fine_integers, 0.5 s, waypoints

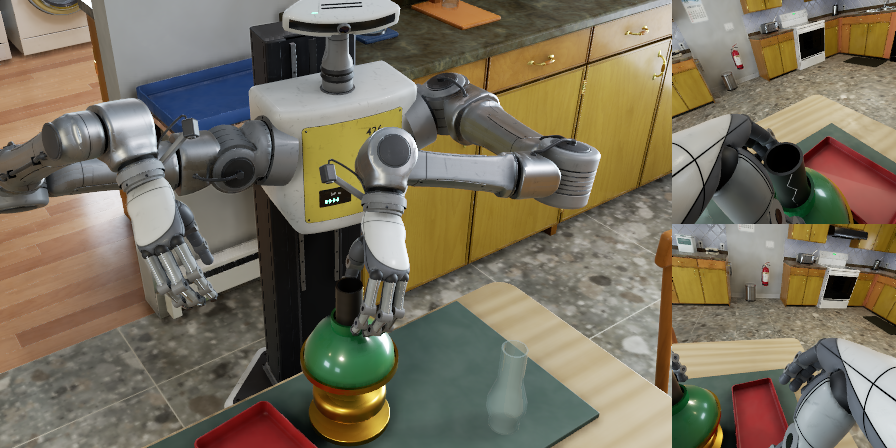R 478 -411 1124, 17 42 -89, 92 -38 0, 74, tips 11 6 134, 25 96 136, 6 96 135, -11 97 131. L 555 -221 1046, -4 -39 -92, -99 10 0, 61, tips 12 -12 134, 25 -88 135, 6 -90 135, -11 -91 131. Camera 1352 -624 1790, -75 36 -55, 43 90 -1
47753,-41115,112367,-23470,-15715,-5605,7355,1127,603,13414,2477,9569,13563,640,9587,13534,-1125,9692,13132,55538,-22102,104566,18878,-20919,3864,6091,1230,-1210,13369,2466,-8798,13525,625,-9045,13530,-1118,-9118,13120

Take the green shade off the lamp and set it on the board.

47734,-41109,112371,-23468,-15716,-5609,7353,1138,573,13414,2473,9587,13562,644,9641,13531,-1131,9697,13133,55466,-22417,103696,18879,-20906,3884,4500,1378,-1903,13367,2468,-8164,13529,621,-8077,13534,-1114,-8148,13122
